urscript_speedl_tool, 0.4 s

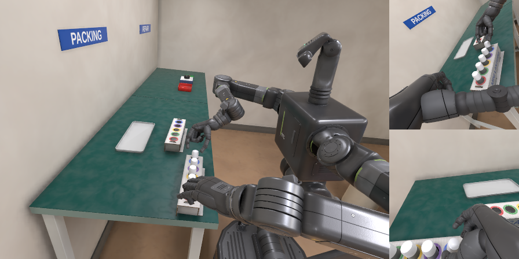R 48 449 702, -22 77 -60, -91 5 41, 29, tips 15 16 124, 15 77 126, 6 44 74, -10 41 65, -22 40 58. L 70 399 350, -15 97 19, 61 24 -75, 76, tips 116 9 52, 23 -81 105, 4 -84 112, -13 -79 106, -32 -103 103. Base. Camera 1366, 5 46 88, 99 -10 0

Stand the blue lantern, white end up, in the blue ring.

speedl(in_tool([-0.013, 0.074, -0.170, 0.11, -0.30, -0.32]), a=5) # right
rq_move(178) # right
set_thumb([0.000, 0.000, 0.000]) # right
set_index([0.000, 0.000, 0.000]) # right
set_middle([0.000, 0.000, 0.000]) # right
set_ring([0.000, 0.000, 0.000]) # right
set_little([0.002, -0.003, 0.001]) # right
speedl(in_tool([0.000, 0.000, 0.000, 0.00, 0.00, 0.00]), a=5) # left
rq_move(51) # left
set_thumb([0.000, 0.000, 0.000]) # left
set_index([0.000, 0.000, 0.000]) # left
set_middle([0.000, 0.000, 0.000]) # left
set_ring([0.000, 0.000, 0.000]) # left
set_little([0.000, 0.000, 0.000]) # left
set_base([0.000, 0.000, 0.000])
